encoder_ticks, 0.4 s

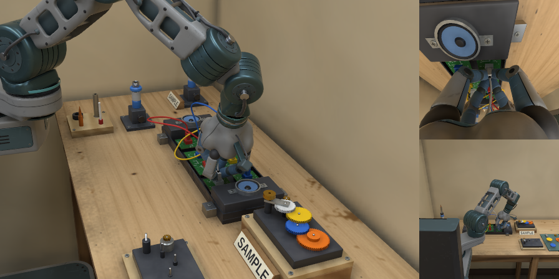R joints 55 -13 45 90 -33 56 -149, 507 -282 837, 0 40 -92, -70 66 29, 2, tips 0 -13 157, 16 0 158, 0 9 157, -9 0 157. Torso joints 574. Base. Camera 181 -1133 1359, 30 84 -45, 94 -33 3
2669,1895,2563,3069,1668,2690,351,2,0,-13,157,16,0,158,0,9,157,-9,0,157,574,0,0,2048

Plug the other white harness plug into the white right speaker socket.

2669,1897,2560,3070,1662,2693,355,55,0,-40,157,40,0,157,0,36,157,-37,0,157,573,0,0,2048
